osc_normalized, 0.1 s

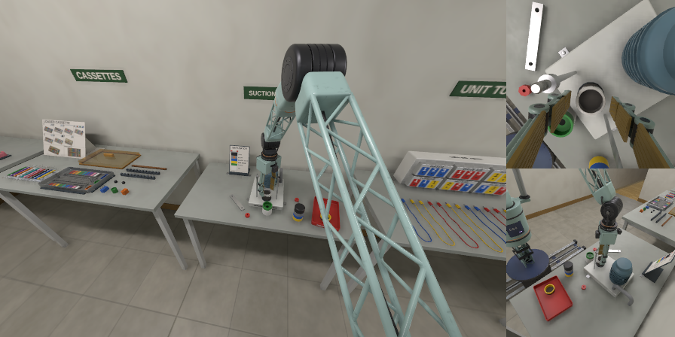R 858 266 110, -1 0 -100, 74 -67 0, 78. Camera 67 224 834, 80 13 -58, 16 -99 0

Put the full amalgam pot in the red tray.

[-0.001, 0.001, -0.042, 0.000, 0.000, 0.000, 0.11]
